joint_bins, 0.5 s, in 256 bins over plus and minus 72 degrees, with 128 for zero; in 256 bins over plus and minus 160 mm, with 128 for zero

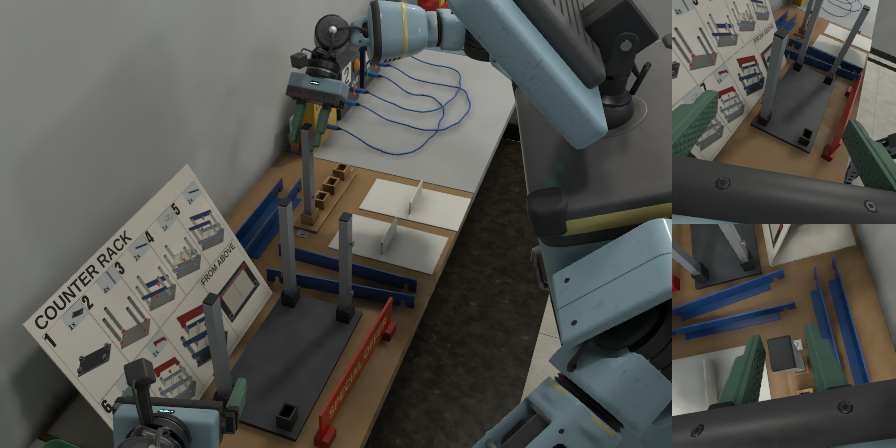R joints 98 71 -81 84 -57 72 -69, 517 -393 218, 17 62 -77, 96 -26 0, 36. L joints 63 32 -6 76 -80 101 -64, 551 266 264, 5 -91 -40, -100 -5 -1, 110. Torso joints 466. Base. Camera 294 826 986, 10 -78 -62, -99 -13 -1

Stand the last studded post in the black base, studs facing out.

130 127 123 128 129 125 127 83 128 128 128 128 128 128 128 255 129 128 128 128
